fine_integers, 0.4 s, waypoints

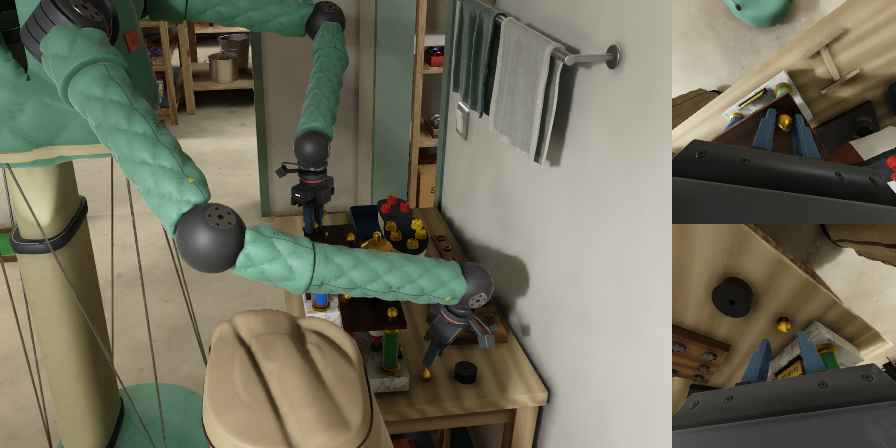R 801 -487 70, -24 19 -95, -62 -78 0, 38. L 557 -110 183, 0 1 -100, 65 76 1, 24. Base. Camera 549 -1619 980, 4 88 -46, 100 -4 0
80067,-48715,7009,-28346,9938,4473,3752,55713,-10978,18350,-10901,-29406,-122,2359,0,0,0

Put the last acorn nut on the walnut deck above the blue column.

80066,-48741,6967,-28345,9937,4471,3752,55883,-10996,18293,-16371,-26741,-135,3859,3,-3,0
